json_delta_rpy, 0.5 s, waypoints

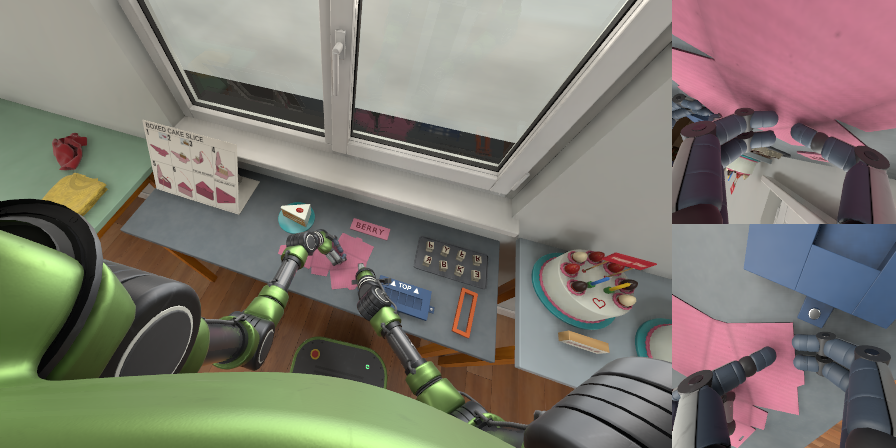R 396 -17 4, 23 7 -97, -92 -31 -24, 16, tips 0 -16 130, 12 16 131, -12 16 131. L 490 71 9, 1 -67 -74, 92 30 -25, 13, tips 0 15 129, 12 -14 130, -12 -15 130. Base. Camera 91 13 960, 48 10 -87, 21 -98 0

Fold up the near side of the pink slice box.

{"right": {"position": {"x": 6.6, "y": 1.4, "z": 10.2}, "rotation": {"roll": 2.2, "pitch": -6.8, "yaw": -0.2}, "grip": 0.11, "thumb": {"thumb_x": 0.0, "thumb_y": -0.2, "thumb_z": 0.1}, "index": {"index_x": 0.0, "index_y": -1.2, "index_z": 0.1}, "middle": {"middle_x": 0.0, "middle_y": -1.3, "middle_z": 0.3}}, "left": {"position": {"x": -2.4, "y": -0.8, "z": -9.4}, "rotation": {"roll": -0.1, "pitch": 0.5, "yaw": -0.2}, "grip": 0.24, "thumb": {"thumb_x": 0.0, "thumb_y": 15.1, "thumb_z": 6.0}, "index": {"index_x": 0.0, "index_y": -3.1, "index_z": 4.0}, "middle": {"middle_x": 0.0, "middle_y": -0.1, "middle_z": -0.1}}, "base": {"forward": 0.3, "left": -0.3, "turn_left": 0.0}}
